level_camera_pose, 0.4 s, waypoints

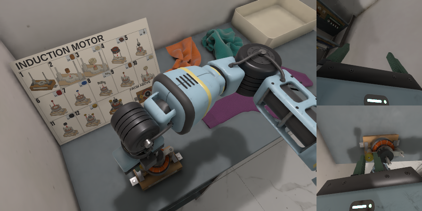R -44 558 177, -1 100 -1, 78 1 62, 24. L 169 856 -397, -60 76 25, -33 6 -94, 110. Base. Camera 1507, 0 84 54, 100 0 0
R489639294499600499578501562024 L542714151440576525467506406110 B500500500

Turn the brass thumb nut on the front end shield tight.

R489639295500600499600500506019
